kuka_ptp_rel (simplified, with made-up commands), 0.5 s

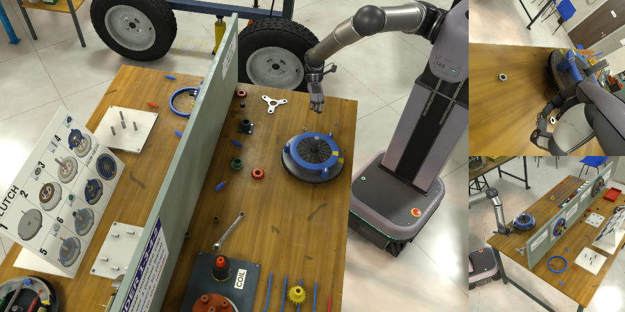R joints 113 10 -41 109 -83 71 18, 384 -311 47, 3 3 -100, 67 74 4, 3, tips 15 27 90, 15 48 92, 5 37 53, -8 35 47. Torso joints 797. Base. Camera 1463 282 1244, -46 -43 -78, -69 73 0

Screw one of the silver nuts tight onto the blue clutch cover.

PTP_REL {A1 5.04, A2 -2.54, A3 -3.11, A4 3.25, A5 -2.96, A6 1.46, A7 2.39}
GRIP(0.0)
SET_middle({middle_x 0.0, middle_y -0.1, middle_z -1.0})
SET_ring({ring_x 0.0, ring_y 0.9, ring_z 0.2})
